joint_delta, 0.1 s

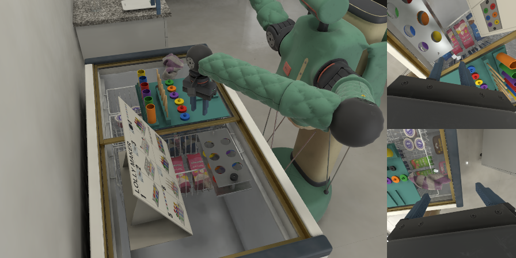R joints -11 117 24 104 119 -94 23, 632 -555 273, 0 0 -100, 0 -100 0, 110. L joints 125 45 -109 116 -66 86 -74, 652 161 169, 0 1 -100, 64 -77 -1, 37. Torso joints 474. Base. Camera 967 1026 906, -24 -70 -67, -95 32 0

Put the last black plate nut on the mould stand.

R501500500500501499500500 L500439510470521484575500 B500500500
